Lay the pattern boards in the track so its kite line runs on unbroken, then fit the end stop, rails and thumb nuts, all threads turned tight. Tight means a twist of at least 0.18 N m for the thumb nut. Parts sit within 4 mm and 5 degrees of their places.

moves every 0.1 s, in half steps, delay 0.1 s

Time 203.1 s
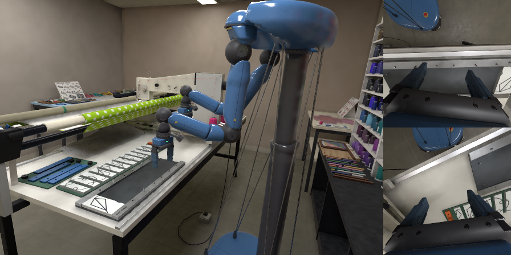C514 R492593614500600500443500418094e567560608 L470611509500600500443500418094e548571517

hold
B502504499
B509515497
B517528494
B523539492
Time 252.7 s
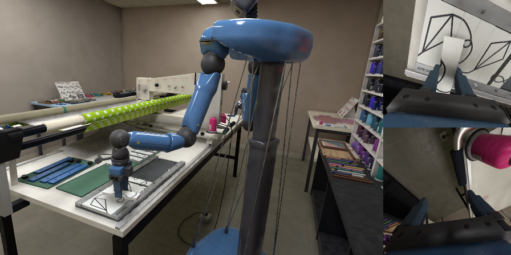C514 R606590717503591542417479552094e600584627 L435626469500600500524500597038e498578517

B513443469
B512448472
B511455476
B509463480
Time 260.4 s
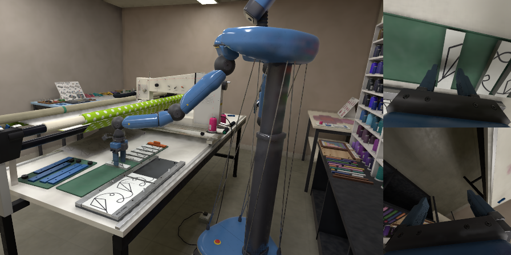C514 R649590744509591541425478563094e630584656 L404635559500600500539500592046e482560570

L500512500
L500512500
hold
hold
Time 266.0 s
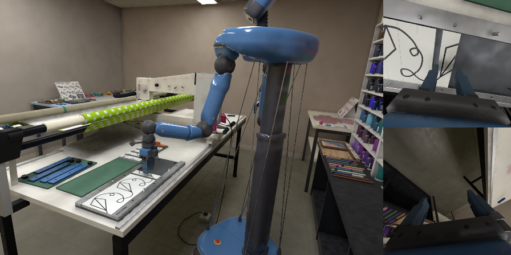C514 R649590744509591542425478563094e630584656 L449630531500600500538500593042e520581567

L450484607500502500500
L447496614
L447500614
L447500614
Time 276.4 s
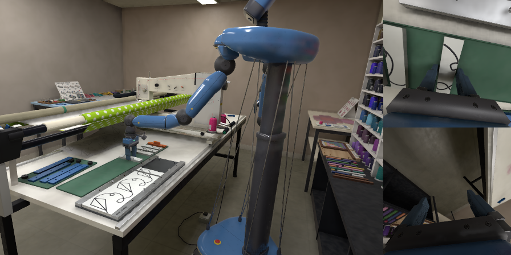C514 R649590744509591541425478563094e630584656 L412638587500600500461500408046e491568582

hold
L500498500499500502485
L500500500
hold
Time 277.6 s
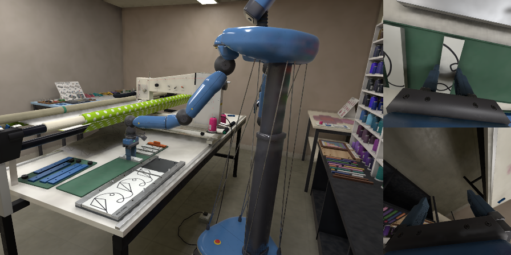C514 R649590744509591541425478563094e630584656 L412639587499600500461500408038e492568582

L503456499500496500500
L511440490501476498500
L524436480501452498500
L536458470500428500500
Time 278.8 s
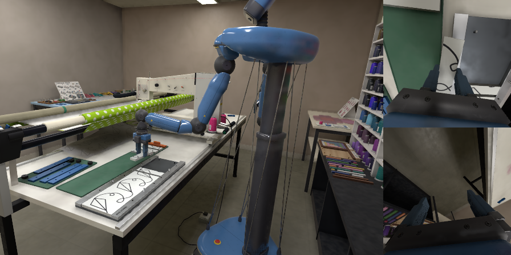C514 R648590744509591541425478563094e630584656 L434626569500600500592500460038e512579576

L546500462500404500500
L546502462500404500500
L546502462501402498500
L546500462499402497500
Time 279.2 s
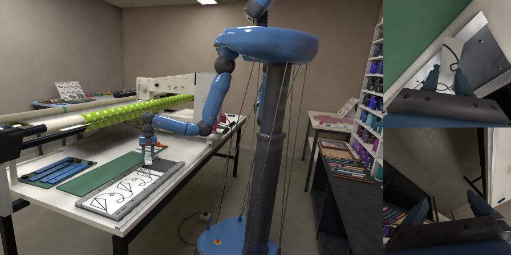C514 R648590744509591541425478563094e630584656 L444626560500600500595500533038e521582575

L545500464498406499500
L540506466500416500500
L533512471500428500500
L521520483500454500500
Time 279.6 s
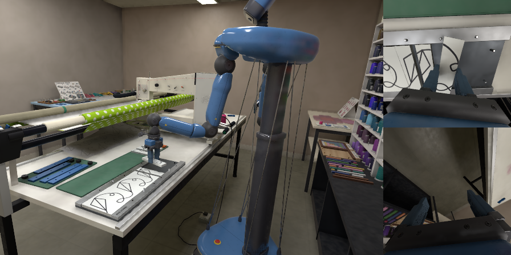C514 R649590744509591541425478563094e630584656 L454627552500600500552500585038e528583575

L510528492498478499500
L503522497
L500510500
L500504500
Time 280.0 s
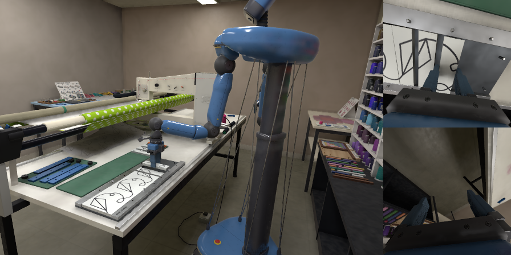C514 R648590744509591541425478563094e630584656 L456632551500600500538500592038e531584575

hold
hold
hold
L500500500
L500502500
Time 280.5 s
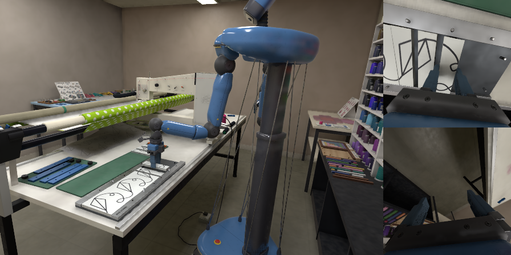C514 R649590744509591541425478563094e630584656 L456633551500600500538500592038e531584575

L500506500
L500510500
L500516500
L500520500
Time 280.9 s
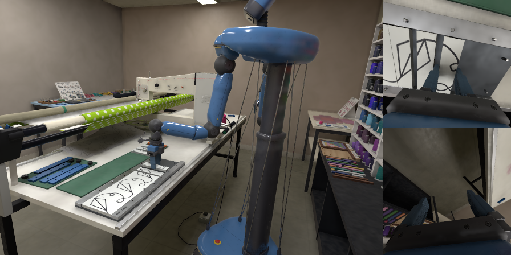C514 R648590744509591541425478563094e630584656 L456635551500600500538500592038e531584575

L498512495
L495502487
L494500484
L493500486
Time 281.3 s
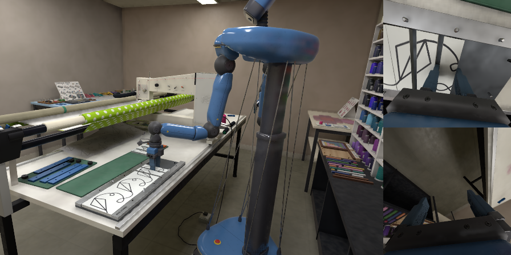C514 R649590744509591541425478563094e630584656 L455637549500600500538500592038e531583575

L495500491
hold
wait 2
L500500500500500500510
L500500500502500501504
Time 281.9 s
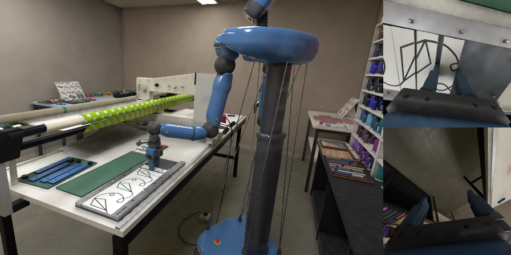C514 R649590744509591541425478563094e630584656 L454637547500600500538500592038e529583574

hold
hold
L500496500
L500480500
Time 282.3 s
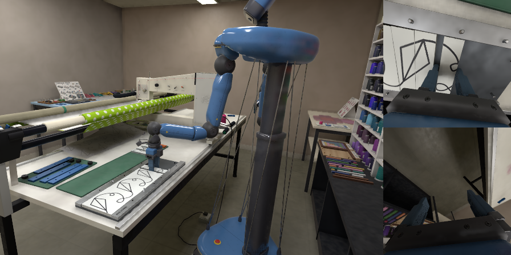C514 R648590744509591541425478563094e630584656 L454637547500600500538500592042e529583574

L498462504500506500503
L489452524500532500500
L479456545500562500500
L472474560500582500500
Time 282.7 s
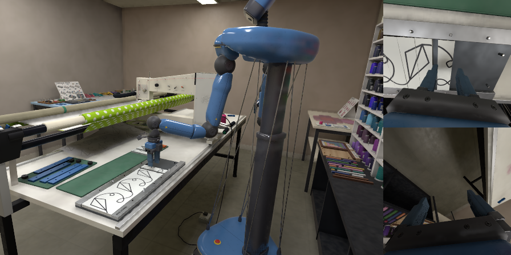C514 R649590744509591542425478563094e630584656 L453629551500600500554500584045e528583574

L467492566500590500500
L468500569500594500500
L468500569501596498500
L469500567501594498500
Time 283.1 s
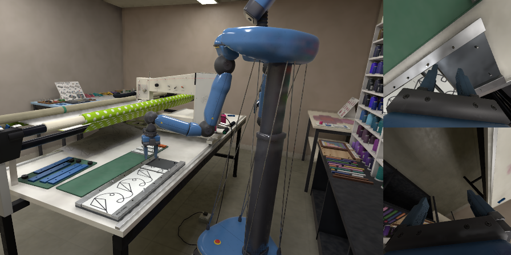C514 R648590744509591541425478563094e630584656 L446627566500600500595500530045e524582576

L469500567502594501500
L469500567502596501500
L467498566502596501500
L467498566500594500500
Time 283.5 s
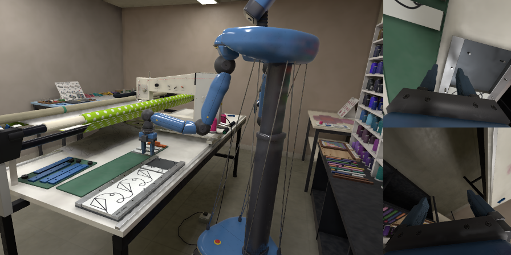C514 R649590744509591541425478563094e630584656 L439627581501600500591499458045e518581579

L468500569500594500500
L468500569502594501500
L469498567502594501500
L469498567500596500500
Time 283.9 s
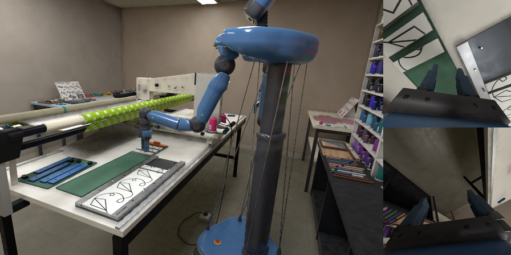C514 R648590744509591541425478563094e630584656 L432627596500600500540500408045e511578584

L470500565500594500500
L470508559502584501500
L475518550502570501500
L486526531500546500500
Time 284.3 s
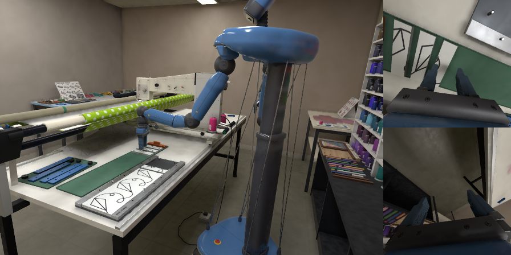C514 R649590744509591541425478563094e630584656 L425628610500600500473500404045e503574589

L493530515500522500500
L498522504
L500512500
hold
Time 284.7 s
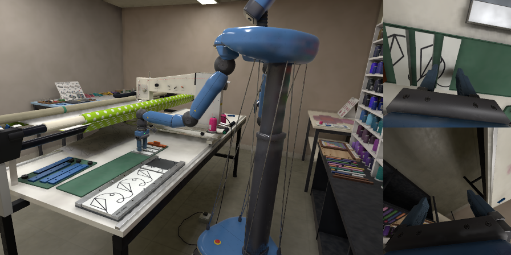C514 R648590744509591541425478563094e630584656 L424634614500600500458500409045e500573591

L501500498500500500500
hold
L500500500
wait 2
L502510501
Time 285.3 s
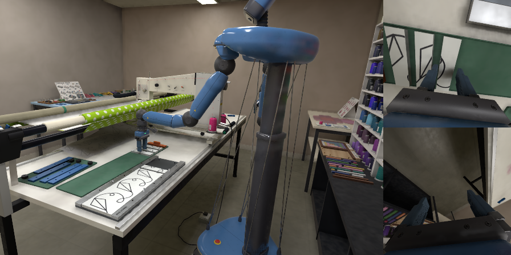C514 R648590744509591541425478563094e630584656 L424634614500600500459500409045e500573591

L501518503
L501520503
L499518502
L500510500
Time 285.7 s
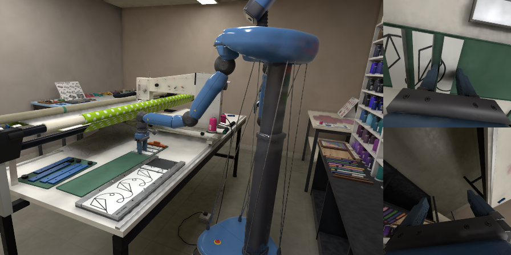C514 R649590744509591541425478563094e630584656 L424638614500600500459500409045e500573592

hold
hold
L500500500500498500486
hold
L500500500
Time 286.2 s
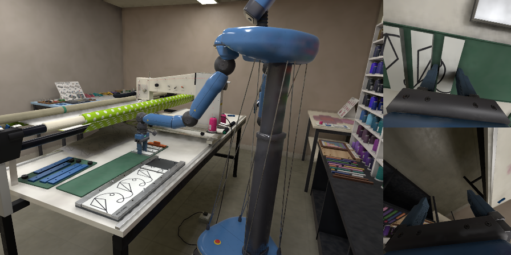C514 R649590744509591541425478563094e630584656 L424639614500600500459500409045e500573592

hold
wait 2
L500500500502500501492
hold
hold
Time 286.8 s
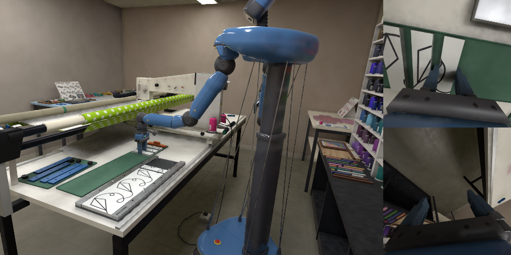C514 R649590744509591541425478563094e630584656 L424639614500600500459500409038e500573592

L500480500
L502456496500496500500
L509440485500476500500
L521436470500452500500
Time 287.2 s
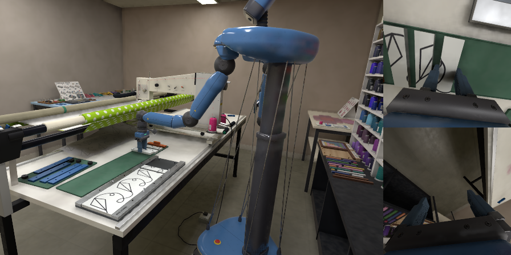C514 R648590744509591541425479563094e630584656 L424634614500600500460500408038e501573591

L531458457500428500500
L538488447501410498500
L538502443501404498500
L538502443498404499500
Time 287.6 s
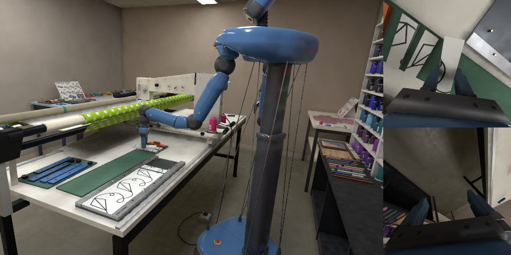C514 R649590744509591541425478563094e630584656 L431625603500600501521501402038e510578586

L538502443498404499500
L538500443500402500500
L540500443500402500500
L540500443500402500500
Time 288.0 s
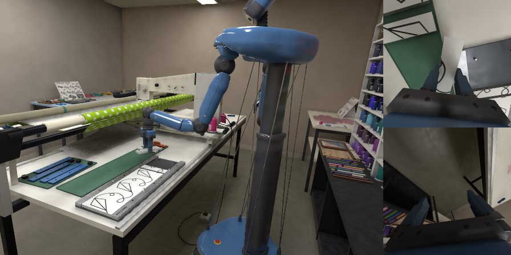C514 R648590744509591541425478563094e630584656 L439626590500600500582500443038e519581581

L538502443500402500500
L538502443498402499500
L540502443498404499500
L540500443500404500500
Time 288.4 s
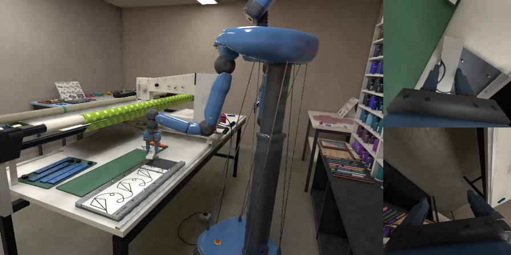C514 R649590744509591541425478563094e630584656 L447626579500600500600500505038e525583579

L538500443500404500500
L538502443500404500500
L534506450500414500500
L528510458498428499500
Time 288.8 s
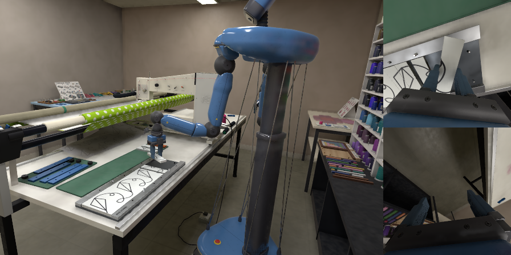C514 R649590744509591541425478563094e630584656 L455627566500600500570500571038e533584577

L519520474498454499500
L508528488500478500500
L502522496
L500510500
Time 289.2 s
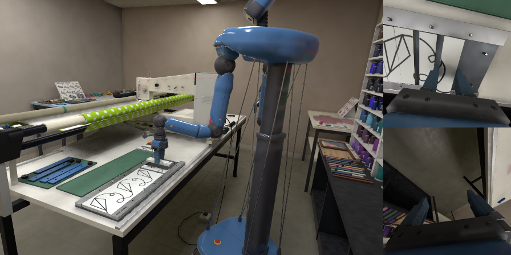C514 R649590744509591541425478563094e630584656 L460631560500600500539500592038e537584577

L500504500
L500500500500500500500
hold
hold
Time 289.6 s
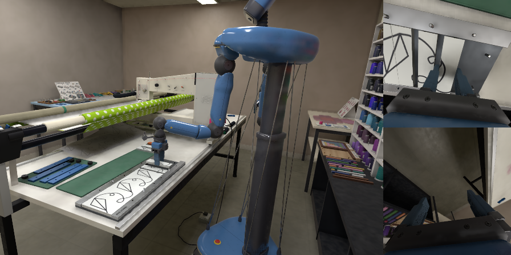C514 R649590744509591541425478563094e630584656 L459633560500600500538500593038e537584577

L500500500
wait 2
L502500501
L502502501
L500506500
L500510500
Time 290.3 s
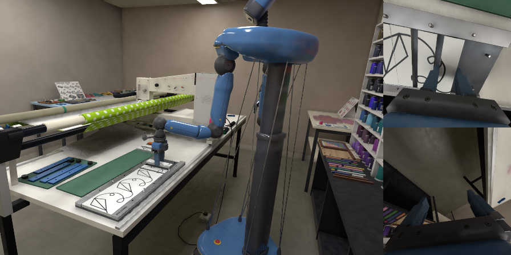C514 R649590744509591541425478563094e630584656 L460633560500600500538500592038e537584577

L500516500
L498518499
L496512494
L495502487
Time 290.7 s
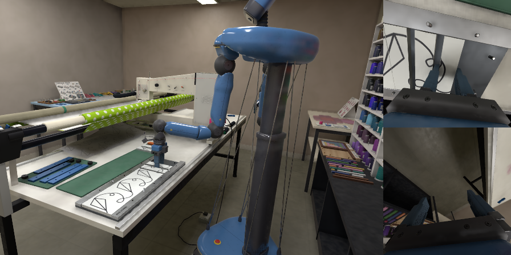C514 R648590744509591541425478563094e630584656 L459637560500600500538500592038e537584577

L496500485
L495500487
L495500491
hold
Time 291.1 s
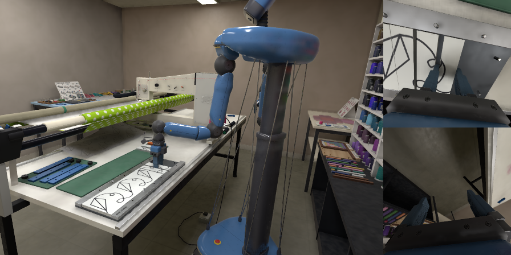C514 R649590744509591541425478563094e630584656 L458637557500600500538500592038e536584577

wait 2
L500500500500500500510
L501500498500500500504
L500488500
L500470500
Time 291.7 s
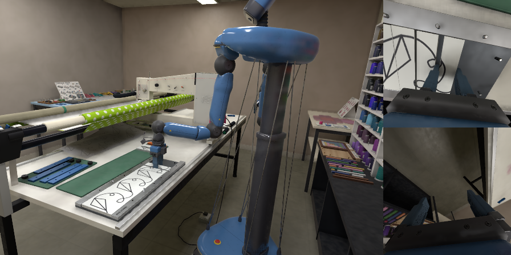C514 R648590744509591541425478563094e630584656 L458636556500600500538500592042e535584577

L494456513498518499504
L485454537498548499500
L478466558500572500500
L472484569500586500500
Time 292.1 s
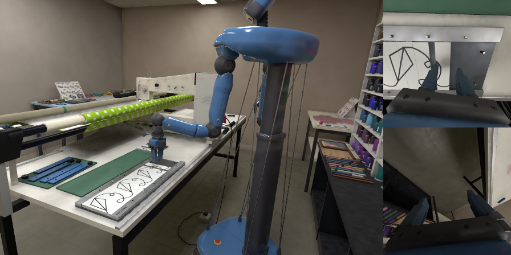C514 R649590744509591542425478563094e630584656 L456628562500600499560501580042e534584577

L469496572500594500500
L468500573501596498500
L471500572501594498500
L471500572502594501500
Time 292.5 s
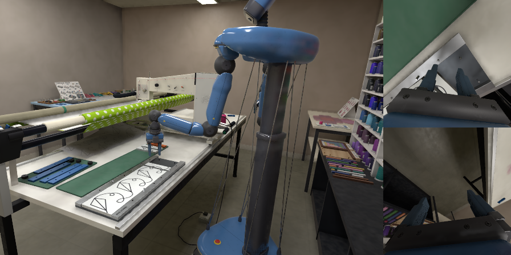C514 R648590744509591541425478563094e630584656 L449627578500600499598500521046e528583579

L469500572502594501500
L471500572500594500500
L470498574500594500500
L468498573503594499500
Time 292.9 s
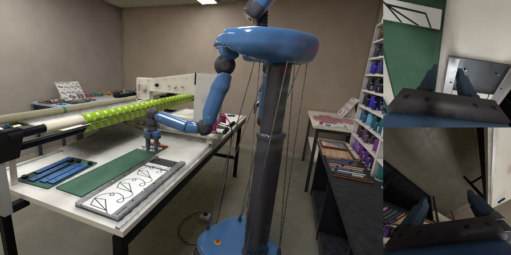C514 R649590744509591541425478563094e630584656 L443627595500600499587500451046e522582582

L469500572503594499500
L471500572500594500500
L471498572500594500500
L471498572502594501500
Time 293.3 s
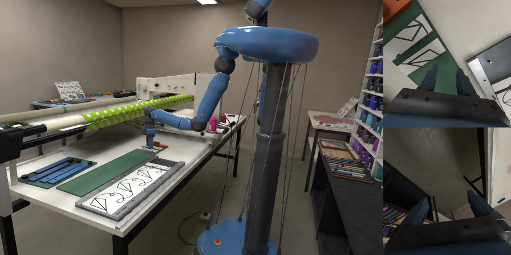C514 R648590744509591541425478563094e630584656 L436627611500600499532499405046e513579588

L472504569502588501500
L474512561500578500500
L482522544500558500500
L490530522502532501500
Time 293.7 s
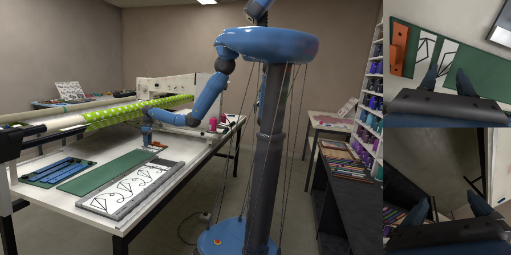C514 R649590744509591541425478563094e630584656 L430629626500600499470499405046e505574595

L497528507502512501500
L499516502
L500506500
L500502500
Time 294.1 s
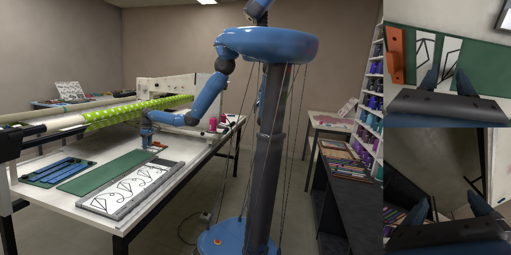C514 R648590744509591541425478563094e630584656 L429634627500600500461500408046e503573596

L500500500500500500500
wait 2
L501508498
L501518498
L501520498
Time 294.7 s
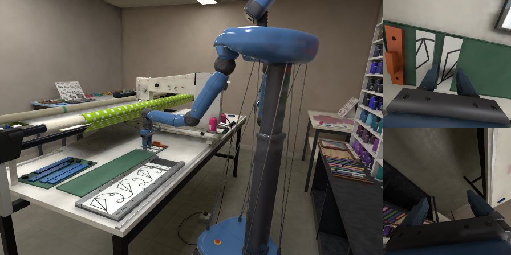C514 R649590744509591541425478563094e630584656 L429635627500600500461500408046e503573596

L500516500
L500510500
hold
hold
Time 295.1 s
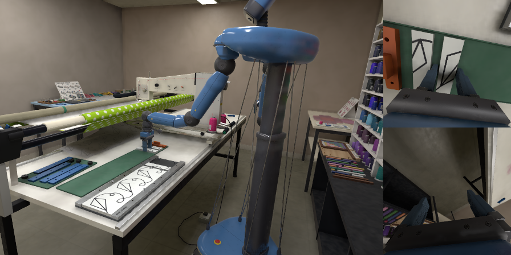C514 R648590744509591541425478563094e630584656 L429639627500600500461500408046e503573596

L500498500500500500485
L500500500
hold
hold
hold
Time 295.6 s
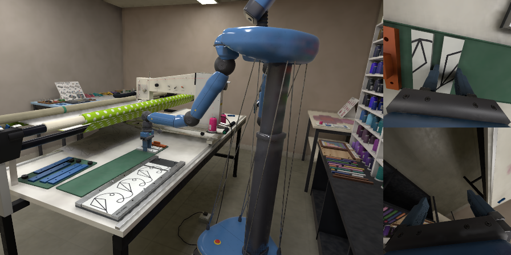C514 R649590744509591541425478563094e630584656 L429639627500600500461500408038e503573596

hold
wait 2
L500480500
L501456498500496500500
L509440485500476500500
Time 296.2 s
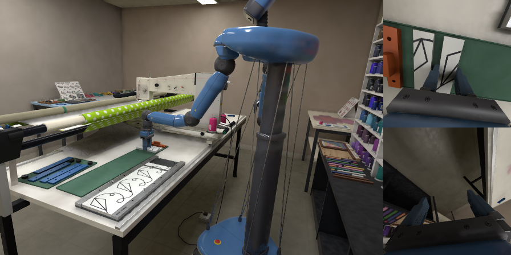C514 R648590744509591541425478563094e630584656 L429636627500600500461500408038e503573596

L520436467500452500500
L529458452500428500500
L536488442500412500500
L538502438500404500500
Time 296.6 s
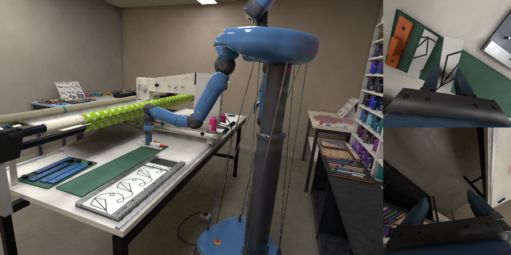C514 R649590744509591541425478563094e630584656 L434625619499600500503500400038e508576593

L536502437501402498500
L536502437501404498500
L538502438498404499500
L538500438498402499500
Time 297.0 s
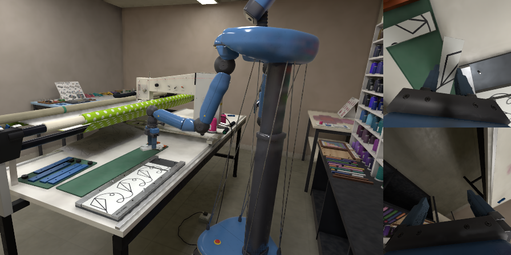C514 R648590744509591541425478563094e630584656 L442626605500600500570500429038e517580586

L536500437500402500500
L536502437500404500500
L538502438498404499500
L537502440498404499500
